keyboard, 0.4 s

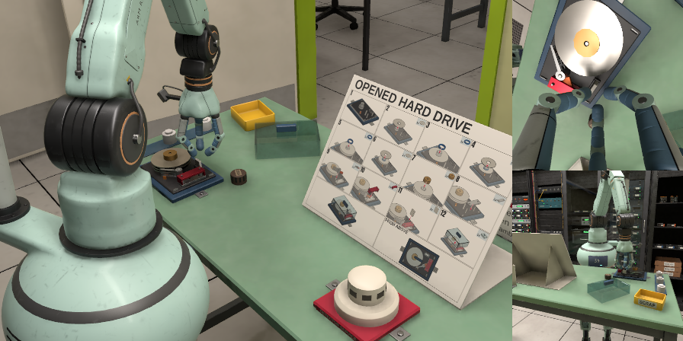R -170 680 1242, -8 100 -4, 79 9 61, 21, tips 0 -19 147, 16 9 147, -16 10 146. Base. Camera 748, -3 51 86, 100 6 0

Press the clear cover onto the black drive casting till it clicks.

> d46 r8 w26 i18 q13 l11 z10
